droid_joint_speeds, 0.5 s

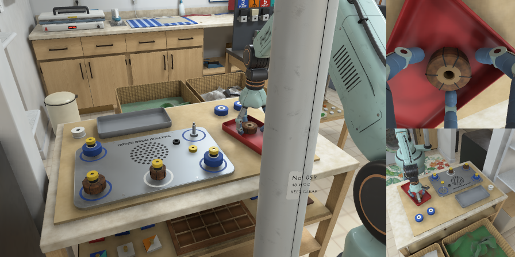R joints -9 38 82 -2 50 61, 549 86 30, 0 0 -100, 62 -79 0, 72, tips 0 -46 147, 38 21 145, -38 22 145. Torso joints 225. Base. Camera -303 317 524, 86 -3 -50, -4 -100 0

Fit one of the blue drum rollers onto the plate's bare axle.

[-0.06, 0.07, -0.43, 0.01, 0.19, -0.01, 0.44, 0.000, 0.000, 0.000, 0.000, 0.000, 0.000, 0.002, -0.002, 0.000, 0.000, 0.000, 0.000, 0.000]
